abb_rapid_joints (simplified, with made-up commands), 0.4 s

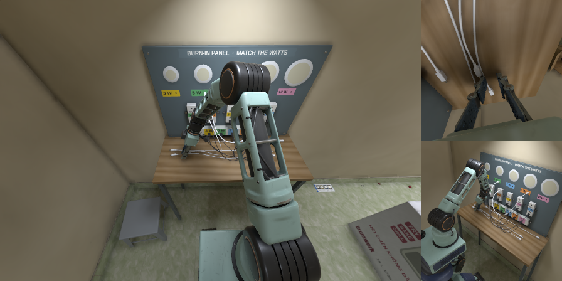R joints -8 49 15 94 19 35 -94, 521 280 28, -5 38 -92, -99 -11 0, 30. Torso joints 307. Base. Camera 0 133 683, 69 -1 -72, -2 -100 0
MoveAbsJ [-8.5,48.5,14.7,94.1,19.1,35.4,-93.9], v10, fine, tool0;
g_MoveTo 29.9;
Set_torso [306.7];
Set_base [0.0,0.0,0.0];

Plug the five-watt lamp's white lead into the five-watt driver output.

MoveAbsJ [-7.3,48.8,14.6,93.7,18.8,36.1,-94.6], v40, fine, tool0;
g_MoveTo 30.0;
Set_base [0.0,-0.1,0.0];
